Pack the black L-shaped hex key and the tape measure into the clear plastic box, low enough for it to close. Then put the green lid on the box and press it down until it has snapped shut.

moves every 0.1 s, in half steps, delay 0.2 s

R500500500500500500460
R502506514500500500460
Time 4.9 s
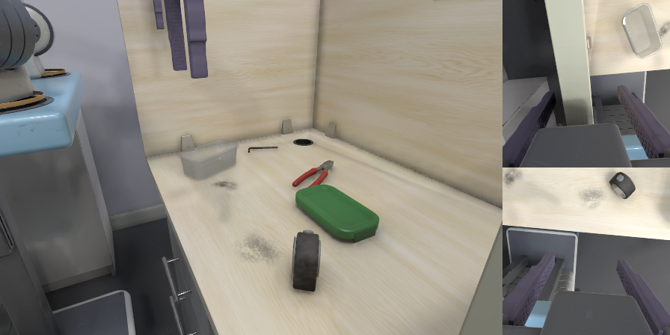C524 R480510345500600500543500410080e415413352 L437496472500600500542500409080e375413437

R506514534500502500460
R514528564500504500486
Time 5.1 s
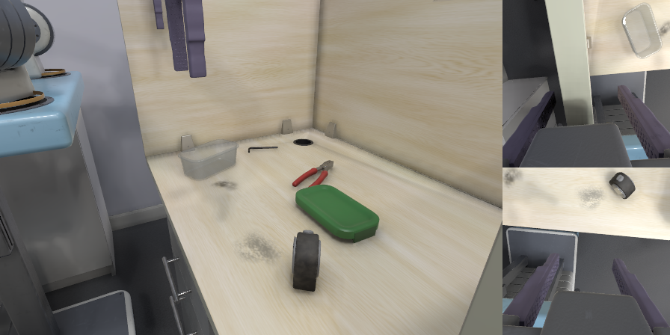C524 R480511346500600500542500409041e415413352 L437496472500600500542500409080e375413437

R519542592500506500500
R523552614500508500500
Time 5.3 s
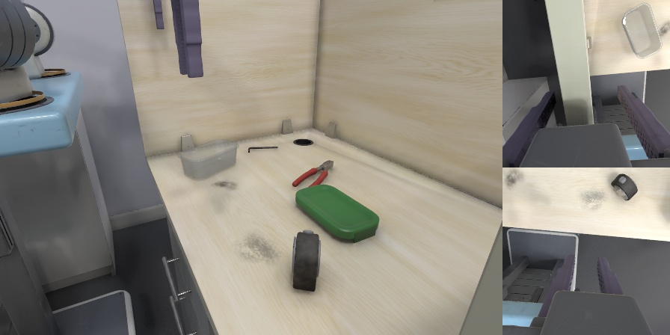C524 R481512350500600500542500409027e417413352 L437496472500600500542500409080e375413437

R525556626500510500500
R525558630502510500500
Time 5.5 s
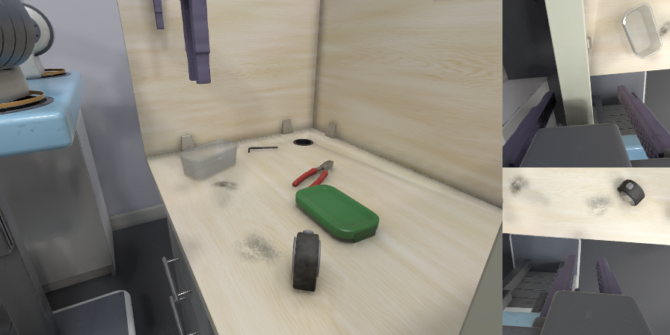C524 R483516358500600499540500408027e421413353 L437496472500600500542500409080e375413437

R525558632502508500500
R525558632502508500500
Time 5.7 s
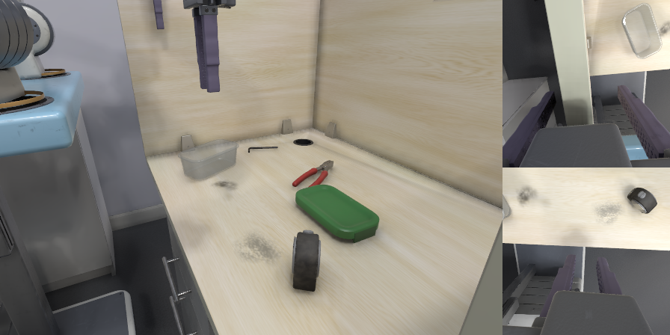C524 R485521368500600499537499407027e427414356 L437496472500600500542500409080e375413437

R525558632502508498500
R527558632502510498500
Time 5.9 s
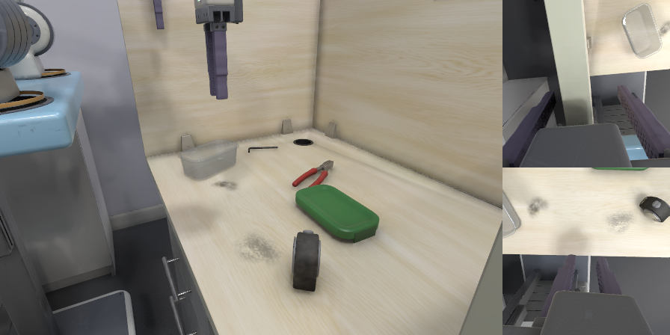C524 R486526379499600499535500406027e433416360 L437496472500600500542500409080e375413437

R527560632502510498500
R527560632502510500500
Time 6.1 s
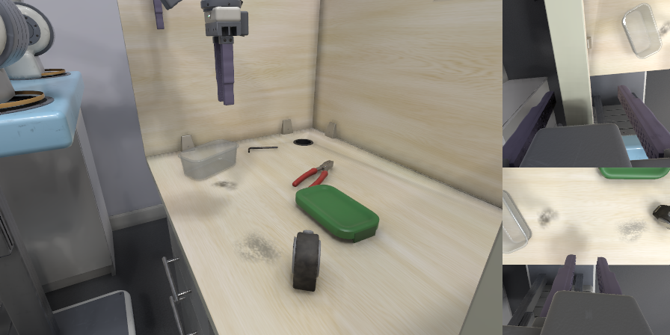C524 R488530389500600499533499406027e439418365 L437496472500600500542500409080e375413437

R527560632502508500500
R525558632502508500500
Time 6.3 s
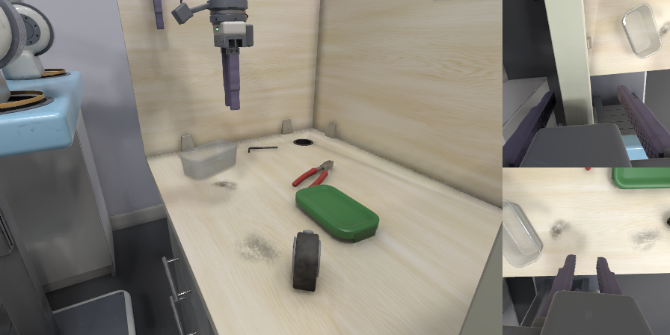C524 R491535400500600499530499405027e444422372 L437496472500600500542500409080e375413437

R525558632502508500500
R525558632502510500500
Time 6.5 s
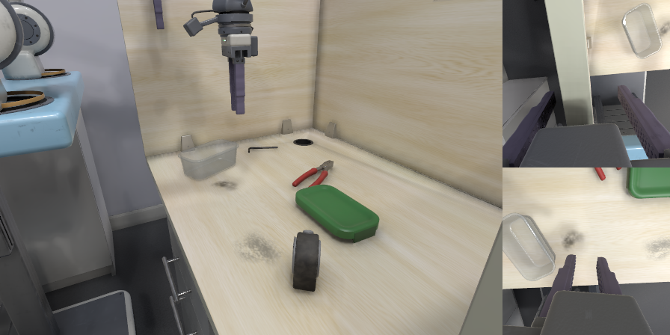C524 R493540411500600499528500404027e449427379 L437496472500600500542500409080e375413437

R525560632502510500500
R527560632502510498500
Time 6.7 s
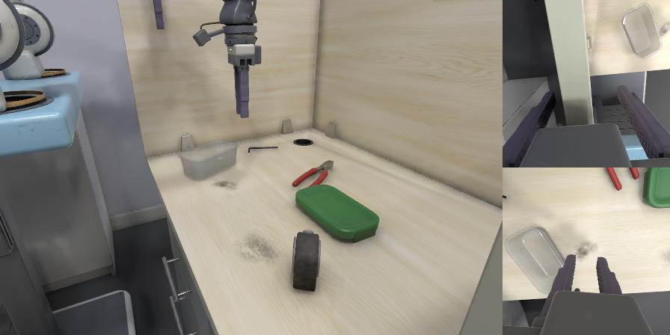C524 R495544421499600500526500403027e453432386 L437496472500600500542500409080e375413437

R525558630500508498500
R527558630500508498500
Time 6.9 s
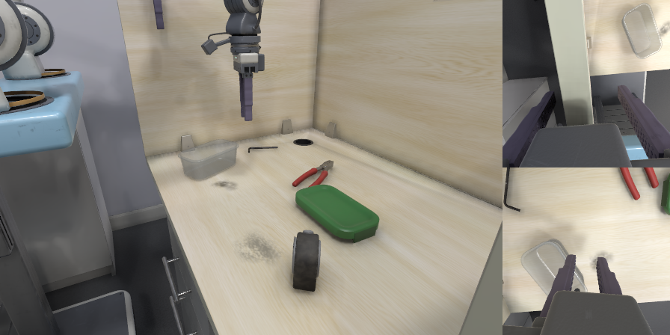C524 R497549432499600500523500403027e456439393 L437496472500600500542500409080e375413437

R525558630500508500500
R525560630502510500500
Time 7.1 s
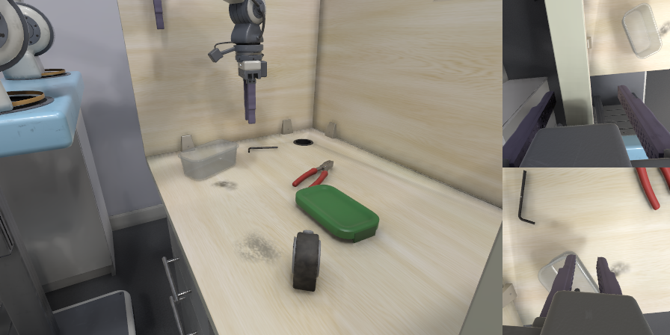C524 R499554442500600499521499402027e458446400 L437496472500600500542500409080e375413437

R527560630502510500500
R523568620502512498500
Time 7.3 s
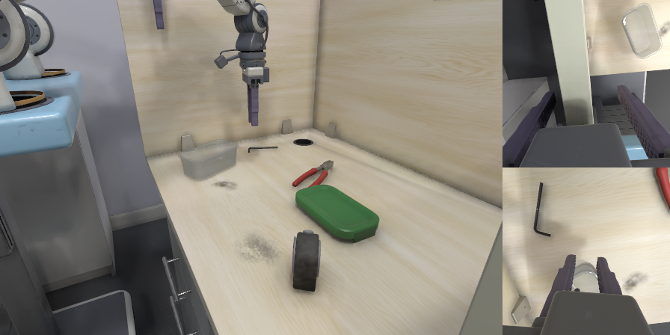C524 R501560455499600499518499402027e460456407 L437496472500600500542500409080e375413437

R521580602502518498500
R516586578502522498500
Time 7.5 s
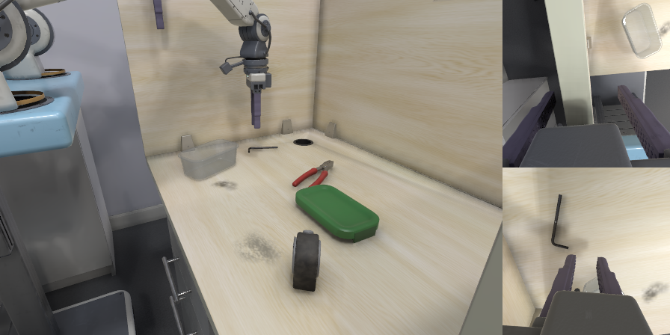C524 R503565465500600499514499401027e461468412 L437496472500600500542500409080e375413437

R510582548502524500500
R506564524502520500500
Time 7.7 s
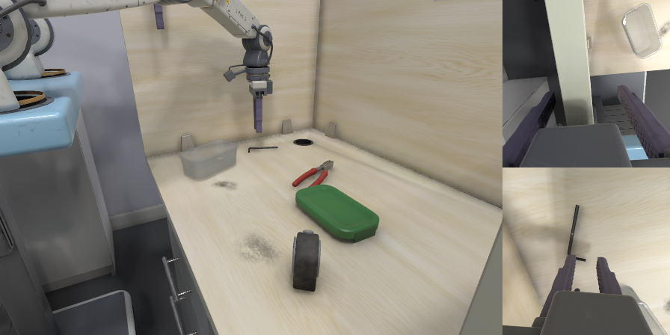C524 R504573471500600499508499400027e462481416 L437496472500600500542500409080e375413437

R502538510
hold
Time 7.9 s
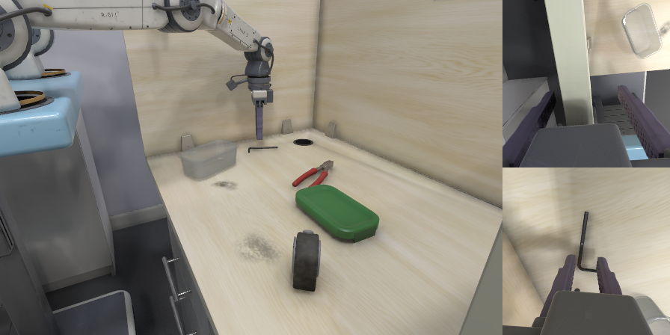C524 R504578473499600499502499400027e462491418 L437496472500600500542500409080e375413437

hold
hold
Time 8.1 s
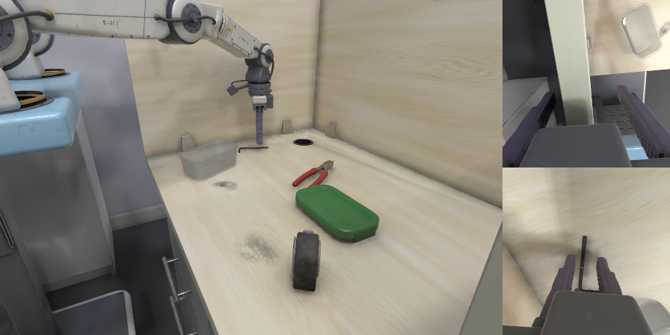C524 R505579473500600500501500400027e462493418 L437496472500600500542500409080e375413437

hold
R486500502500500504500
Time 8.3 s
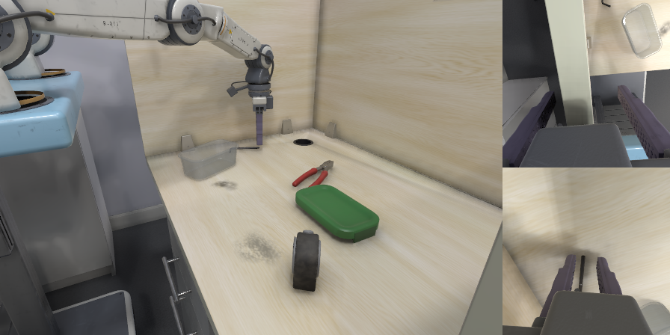C524 R505579473500600500501500400027e462493418 L437496472500600500542500409080e375413437

R468498502500500510500
R444498504500500518500
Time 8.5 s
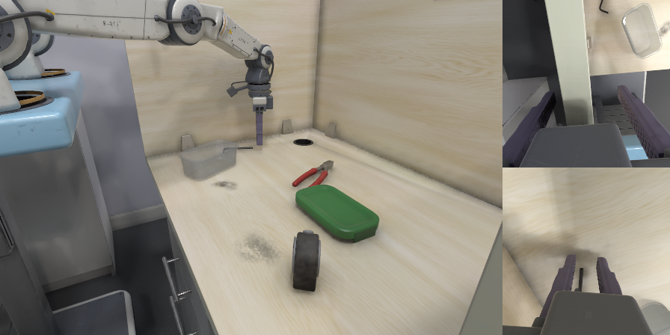C524 R504579473499600500501500400027e462493418 L437496472500600500542500409080e375413437

R430498504500500524500
R432498504500500524500
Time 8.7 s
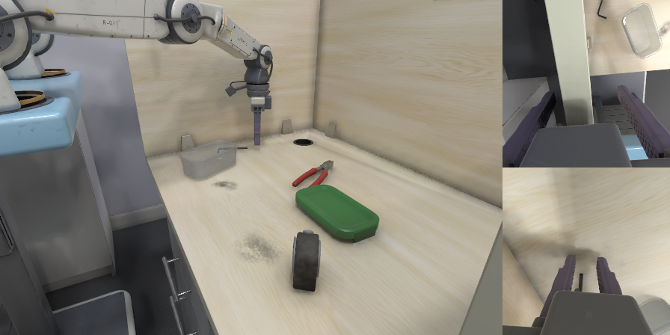C524 R500579473495600500501500400027e462492418 L437496472500600500542500409080e375413437

R444498504500500520500
R464498504
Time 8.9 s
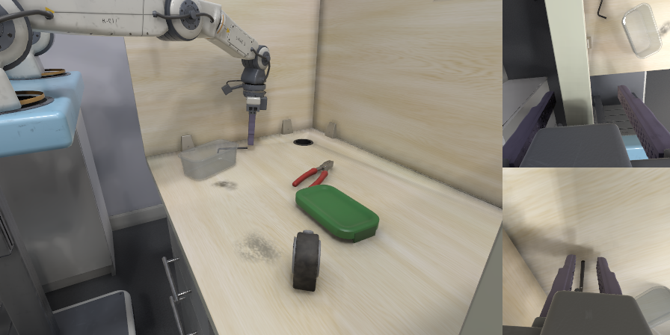C524 R495579474488599500501500400027e461491418 L437496472500600500542500409080e375413437

R480500502500500508500
hold
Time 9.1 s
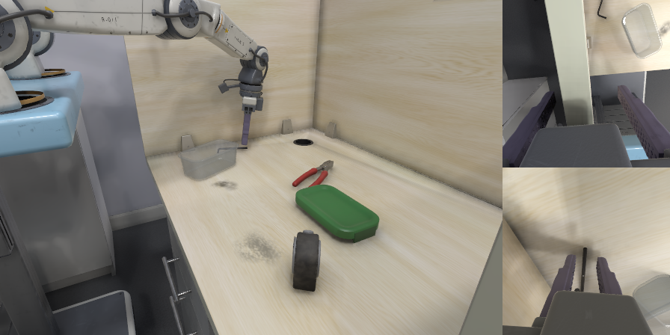C524 R491579474484599500501500400027e461490419 L437496472500600500542500409080e375413437

hold
hold
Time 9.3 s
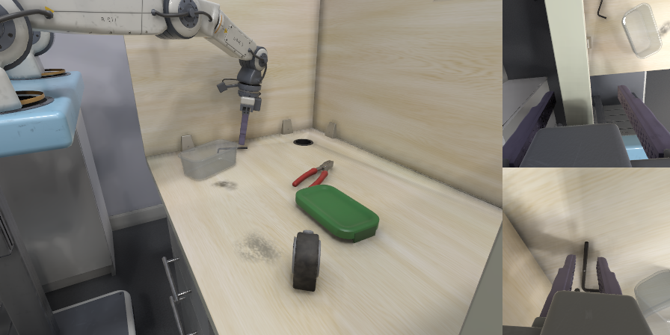C524 R490579474483598500501500400027e461490419 L437496472500600500542500409080e375413437

R480500500500500504500
R460500500500498510500
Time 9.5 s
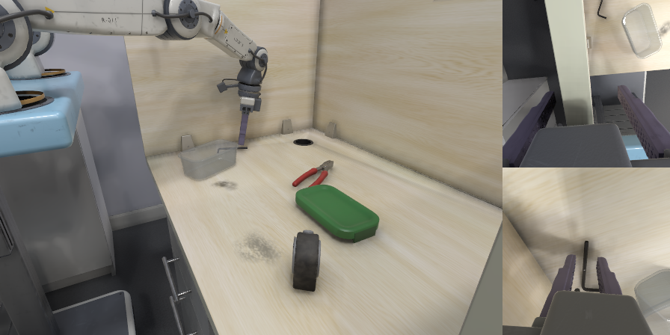C524 R490579474482598500501500400027e461491419 L437496472500600500542500409080e375413437

R444498502500498514500
R444498502500498514500
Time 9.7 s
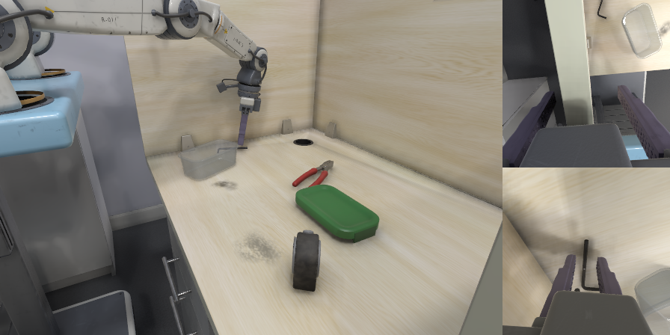C524 R486579474479598500501500400027e460489419 L437496472500600500542500409080e375413437

R458498500500498510500
hold
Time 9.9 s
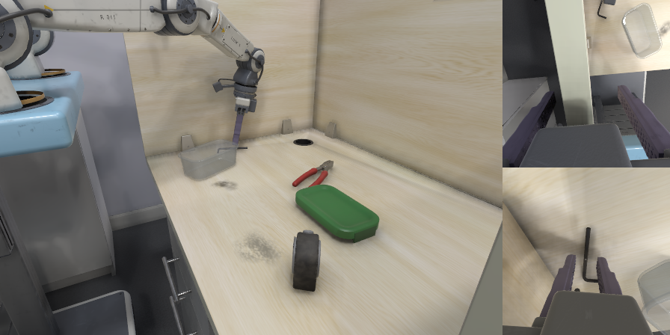C524 R483579474477597499502500400027e459488420 L437496472500600500542500409080e375413437

hold
hold
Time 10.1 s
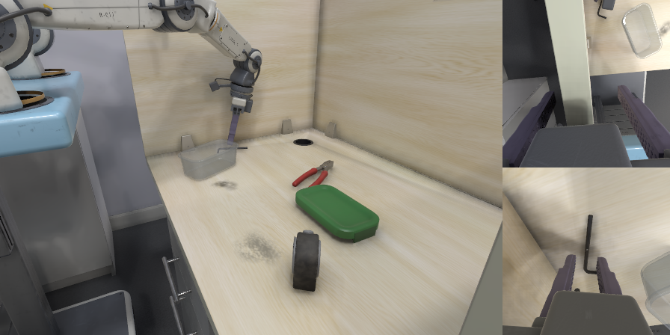C524 R480579474475597499502500400027e459486420 L437496472500600500542500409080e375413437

hold
hold
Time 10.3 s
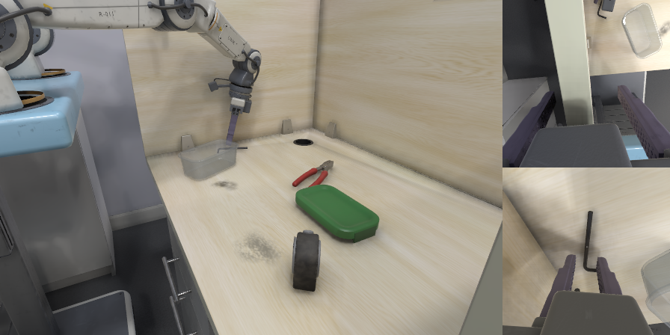C524 R480579474474597499502500400027e459486420 L437496472500600500542500409080e375413437

R500504500
R500508500
R500514500
R500516500
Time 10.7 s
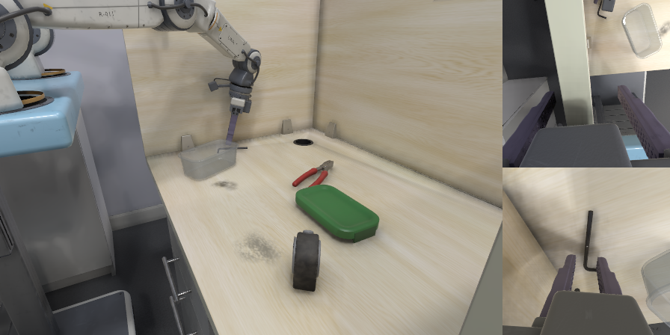C524 R480579474474597499502500400027e459487420 L437496472500600500542500409080e375413437

R500516500
R500516500
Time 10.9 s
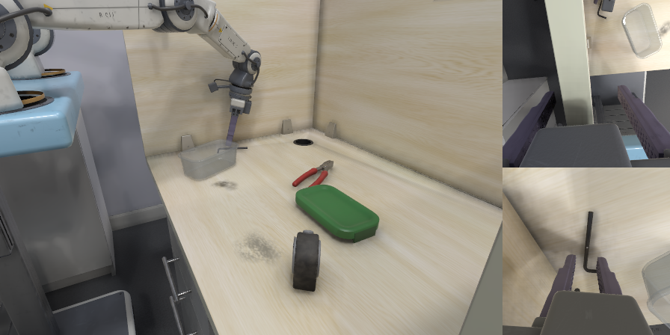C524 R480580474474597499502500400027e459488420 L437496472500600500542500409080e375413437

R500514500
R500514500
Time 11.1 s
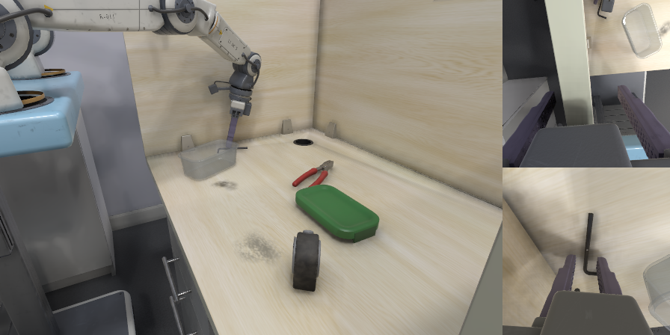C524 R480582474474597499502500400027e459489420 L437496472500600500542500409080e375413437

R500516500
R500516500
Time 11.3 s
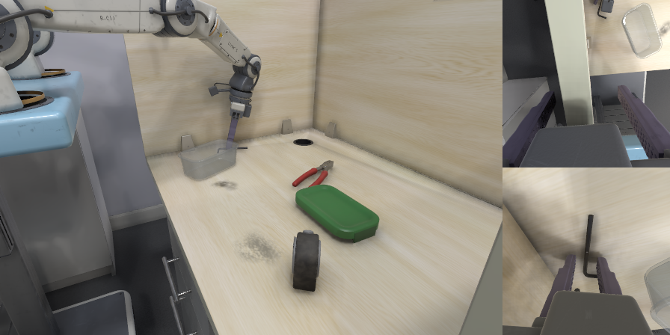C524 R480583474474597499502500400027e459490420 L437496472500600500542500409080e375413437

R500516500
R500500500
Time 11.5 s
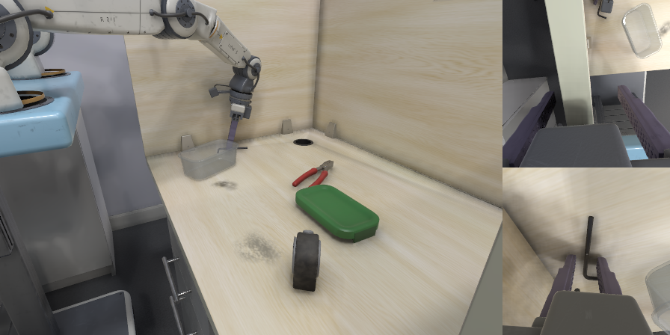C524 R480584474474597499502500400027e459491420 L437496472500600500542500409080e375413437

hold
hold
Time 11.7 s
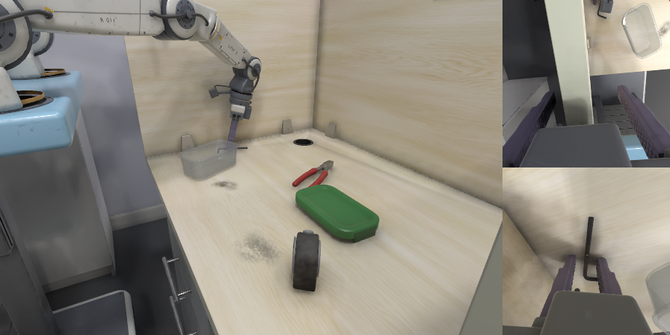C524 R480584474474597499502500400027e459491420 L437496471500600500542500409080e375413437

hold
hold
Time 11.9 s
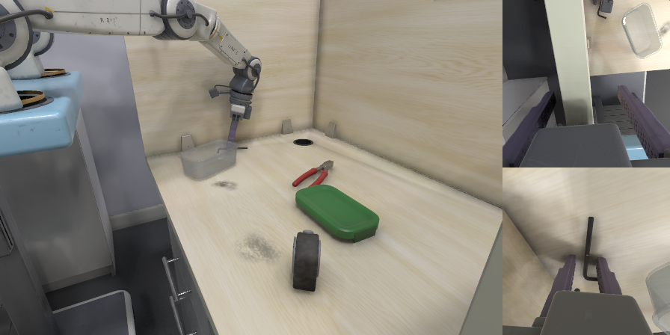C524 R480584474474597499502500400027e459491420 L437496472500600500542500409080e375413437

hold
R500500500500500500474
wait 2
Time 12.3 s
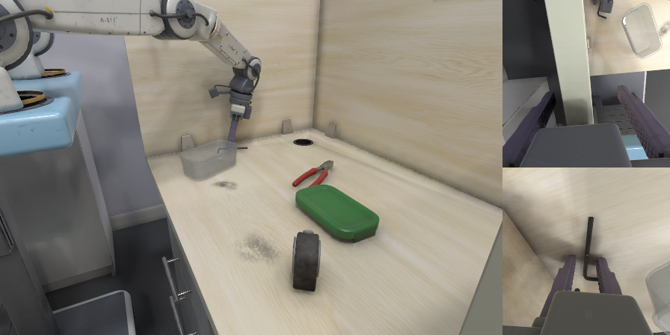C524 R480584474474597499502500400012e459490420 L437496472500600500542500409080e375413437

hold
R500492500
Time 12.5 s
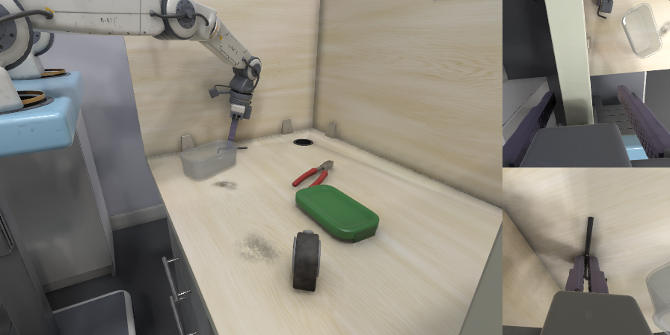C524 R480584474474597499502500400005e459491420 L437496472500600500542500409080e375413437

R500478500
R500456500
R500436500
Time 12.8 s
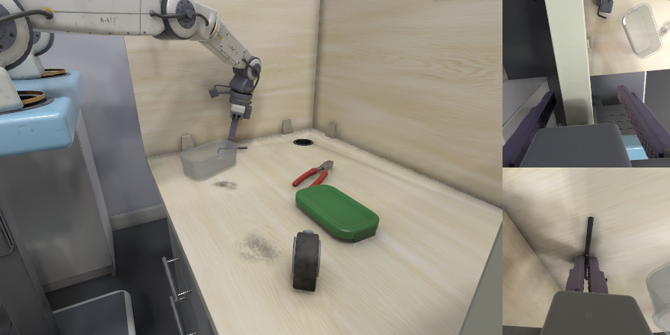C524 R480583474474597499502500400005e459490420 L437496472500600500542500409080e375413437

R500426500
R498432500
